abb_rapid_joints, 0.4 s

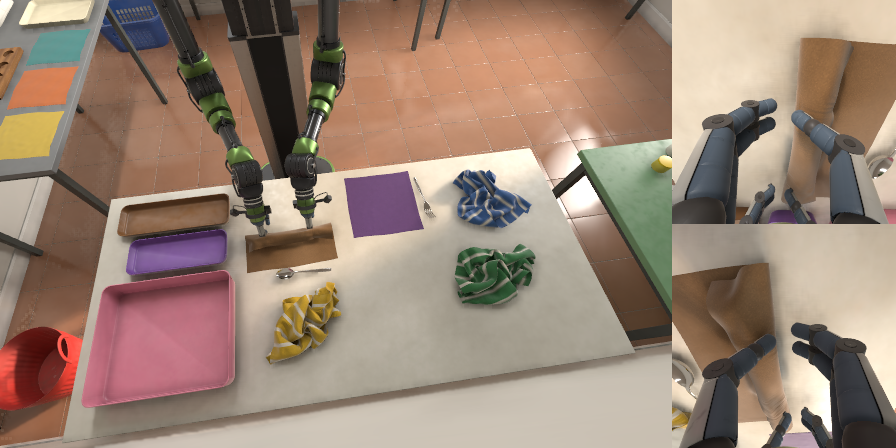R joints -20 3 82 -17 -47 -153, 522 -85 42, 0 1 -100, -100 0 0, 16, tips 0 -17 146, 12 16 146, -12 16 146. L joints -22 2 83 -19 -48 -150, 515 76 42, 0 0 -100, 100 0 0, 16, tips 0 17 146, 12 -16 147, -12 -16 147. Torso joints 765. Base. Camera 1044 117 1057, -44 5 -90, 13 99 -1
T_ROB_R: MoveAbsJ [-20.0,2.8,81.9,-17.1,-47.5,-152.5], vmax, fine, tool0;
T_ROB_R: g_MoveTo 16.5;
T_ROB_R: Set_thumb [0.0,-17.4,145.6];
T_ROB_R: Set_index [11.5,16.3,146.3];
T_ROB_R: Set_middle [-11.5,16.1,146.3];
T_ROB_L: MoveAbsJ [-21.8,2.3,82.6,-18.8,-48.4,-150.2], vmax, fine, tool0;
T_ROB_L: g_MoveTo 16.1;
T_ROB_L: Set_thumb [0.0,17.0,145.7];
T_ROB_L: Set_index [11.5,-16.1,146.6];
T_ROB_L: Set_middle [-11.5,-16.2,146.6];
Set_torso [765.4];
Set_base [0.0,0.0,0.0];

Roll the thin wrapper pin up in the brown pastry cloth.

T_ROB_R: MoveAbsJ [-19.3,4.3,82.9,-15.9,-49.7,-154.6], vmax, fine, tool0;
T_ROB_R: g_MoveTo 16.7;
T_ROB_R: Set_index [11.5,16.4,146.2];
T_ROB_R: Set_middle [-11.5,16.0,145.8];
T_ROB_L: MoveAbsJ [-21.0,3.8,83.7,-17.5,-50.7,-152.3], vmax, fine, tool0;
T_ROB_L: g_MoveTo 16.0;
T_ROB_L: Set_thumb [0.0,16.9,145.7];
T_ROB_L: Set_index [11.5,-15.9,147.0];
T_ROB_L: Set_middle [-11.5,-16.1,146.6];
